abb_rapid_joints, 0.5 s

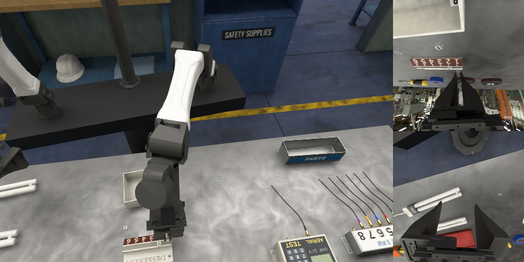R joints -5 13 91 75 89 22, 354 -308 123, 2 1 -100, 46 89 2, 75. L joints 26 53 53 34 98 19, 608 42 38, 62 -14 -77, 11 99 -10, 8. Camera 797 66 645, -62 16 -77, 25 97 0
T_ROB_R: MoveAbsJ [-5.1,12.7,91.1,75.2,89.4,22.1], vmax, fine, tool0;
T_ROB_R: g_MoveTo 75.0;
T_ROB_L: MoveAbsJ [26.2,53.4,53.2,34.3,98.3,19.0], vmax, fine, tool0;
T_ROB_L: g_MoveTo 7.8;

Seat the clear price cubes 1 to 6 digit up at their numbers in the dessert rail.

T_ROB_L: MoveAbsJ [26.2,53.5,55.5,31.3,97.7,18.8], vmax, fine, tool0;
T_ROB_L: g_MoveTo 0.0;
